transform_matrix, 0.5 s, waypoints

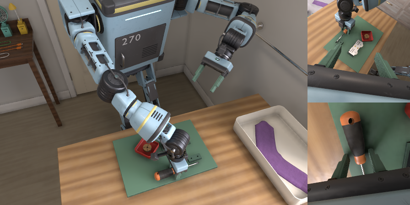R 604 -134 27, -1 0 -100, -99 15 1, 46. L 459 90 295, 18 -74 -65, -97 -24 1, 80. Base. Camera 993 -451 942, -61 35 -72, 51 86 -1
right matrix: -0.150 -0.989 -0.009 0.604 -0.989 0.150 -0.004 -0.134 0.006 0.009 -1.000 0.027; gripper: 0.046
left matrix: 0.166 -0.970 0.176 0.459 -0.628 -0.242 -0.740 0.090 0.760 0.012 -0.649 0.295; gripper: 0.080
base: 0.000 0.000 0.000

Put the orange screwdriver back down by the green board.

right matrix: 0.103 -0.991 0.090 0.601 -0.987 -0.113 -0.112 -0.140 0.121 -0.078 -0.990 0.095; gripper: 0.070
left matrix: 0.166 -0.970 0.177 0.458 -0.628 -0.242 -0.740 0.091 0.760 0.012 -0.649 0.296
